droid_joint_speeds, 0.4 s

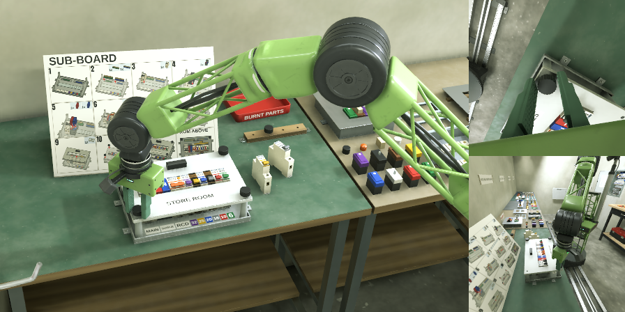R joints -19 46 78 0 56 -77, 944 305 79, 0 0 -100, 99 11 0, 31. Torso joints 566. Base. Camera 176 1213 1165, 40 -68 -61, -84 -54 5

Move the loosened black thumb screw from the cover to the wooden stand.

[0.00, 0.00, 0.00, 0.00, 0.00, 1.53, 0.71, 0.000, 0.000, 0.000, 0.000]
